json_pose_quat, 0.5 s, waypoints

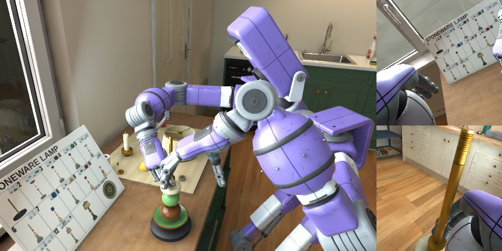R 482 2 199, -38 9 -92, 24 97 0, 29, tips 15 25 124, 24 68 125, 6 69 125, -10 40 66. L 493 229 362, 0 0 -100, -91 42 0, 96, tips 15 12 123, 21 -106 124, 4 -106 125, -13 -107 122. Base. Camera 675 669 722, -31 -84 -44, -94 34 3
{"right": {"position": [0.482, 0.002, 0.199], "rotation": [0.197, -0.119, -0.973, -0.023], "gripper": 0.029, "thumb": [0.015, 0.025, 0.124], "index": [0.024, 0.068, 0.125], "middle": [0.006, 0.069, 0.125], "ring": [-0.010, 0.040, 0.066]}, "left": {"position": [0.493, 0.229, 0.362], "rotation": [0.001, -0.539, 0.842, 0.000], "gripper": 0.096, "thumb": [0.015, 0.012, 0.123], "index": [0.021, -0.106, 0.124], "middle": [0.004, -0.106, 0.125], "ring": [-0.013, -0.107, 0.122]}, "base": [0.000, 0.000, 0.000]}

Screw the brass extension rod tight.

{"right": {"position": [0.481, 0.004, 0.199], "rotation": [0.188, 0.297, -0.934, 0.059], "index": [0.023, 0.068, 0.125], "middle": [0.006, 0.068, 0.125]}, "left": {"position": [0.493, 0.230, 0.362], "rotation": [0.000, -0.539, 0.843, -0.001]}}
